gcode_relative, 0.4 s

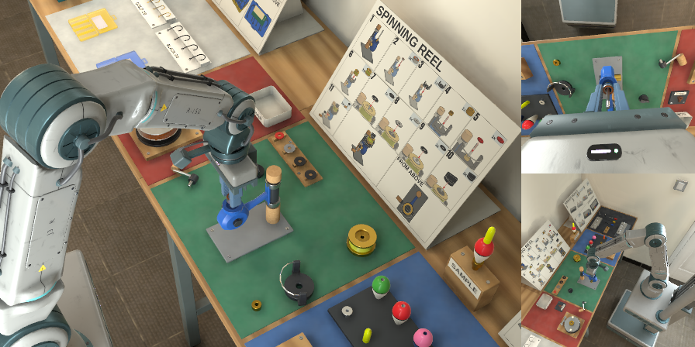R 451 160 141, -1 0 -100, -13 99 0, 20. Base. Camera 192 -583 1168, 25 58 -78, 92 -39 0

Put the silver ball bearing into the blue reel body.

G91 G1 X0.2 Y0.6 Z-9.3 A0.0 B0.0 C0.0 S0.2
